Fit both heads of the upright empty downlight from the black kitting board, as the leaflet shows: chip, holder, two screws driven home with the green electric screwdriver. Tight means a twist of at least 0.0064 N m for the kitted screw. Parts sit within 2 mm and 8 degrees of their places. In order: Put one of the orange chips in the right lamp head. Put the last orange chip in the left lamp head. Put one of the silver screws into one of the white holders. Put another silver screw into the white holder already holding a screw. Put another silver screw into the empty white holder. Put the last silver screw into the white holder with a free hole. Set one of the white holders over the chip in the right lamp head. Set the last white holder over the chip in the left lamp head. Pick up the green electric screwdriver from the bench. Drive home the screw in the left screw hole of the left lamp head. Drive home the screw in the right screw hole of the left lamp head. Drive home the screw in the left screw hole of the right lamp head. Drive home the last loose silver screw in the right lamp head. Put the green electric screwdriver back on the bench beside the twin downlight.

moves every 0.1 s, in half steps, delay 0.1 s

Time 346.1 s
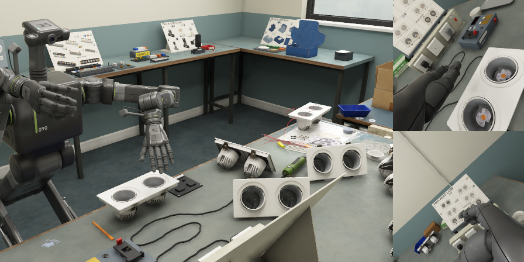C522 R417582517595521523523504403096t515488623i521606624m504606625r487607622l472604602e341643510 L463661577500600500474500596027t559400577i526362603m504353608r483364606l459383591e470629676

Lt483517517i502523516m501607479r506593490l513564507
Lt477519512i502517511m501581442r506585450l518577474
Lt483512505r504544440l514554455
Lt490506502i500507504l507516460
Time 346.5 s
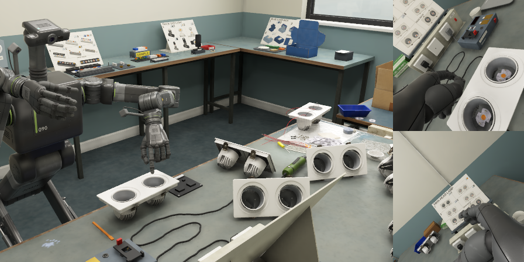C522 R417582517595521523523504403096t515488623i521606624m504606625r487607622l472604602e341643510 L463661577500600500473500596000t538417594i529384618m505460578r490462581l473458584e470629676

Lt497502501m500499493l503501485
Lt499502501r500500497l501499495
L499498503502500499500t500502500l500499498
L499496504504504499500i500501500l500499497
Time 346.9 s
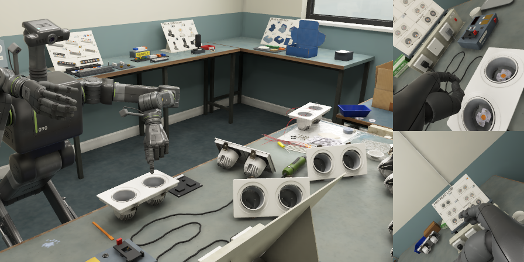C522 R417582517595521523523504403096t515488623i521606624m504606625r487607622l472604602e341643510 L463661577500600500473500596000t533421595i529390622m505459564r490462559l478463557e470629676

L501494508510510497500
L504494511517514495500e504480486
L505494517525518492500
L506494519527522492500
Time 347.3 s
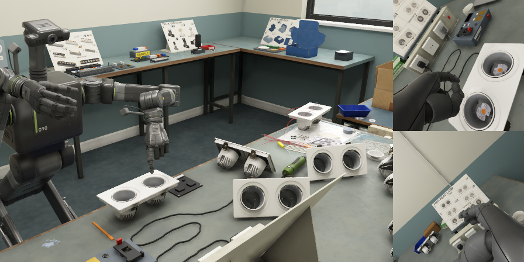C522 R417582517595521523523504403096t515488623i521606624m504606625r487607622l472604602e341643509 L464661579504599510482491598000t533422595i529390622m505459564r490463559l478462555e470626674

L505492522529524491500
L505494522529524491500
L505492522530524490500
L505494522530524490500
